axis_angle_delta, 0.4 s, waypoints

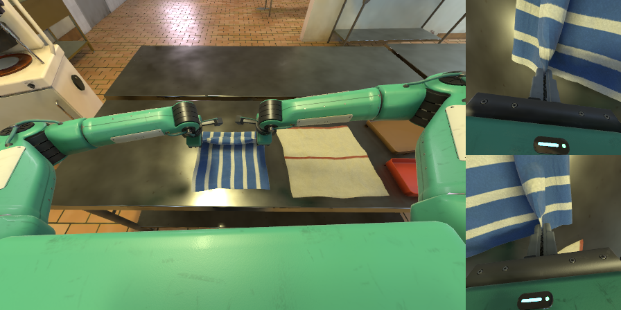R 567 -126 63, 36 1 -93, 93 -2 36, 2. L 568 122 63, 37 -1 -93, -93 0 -37, 2. Base. Camera 127 -2 585, 57 -2 -82, -3 -100 0

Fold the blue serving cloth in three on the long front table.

right position: -2.9 0.1 -2.5; rotation: -0.03 -1.00 0.00 2.7; gripper: 2.3
left position: -2.9 0.0 -2.5; rotation: -0.04 -1.00 0.01 2.9; gripper: 2.5
base: 0.0 0.0 0.0
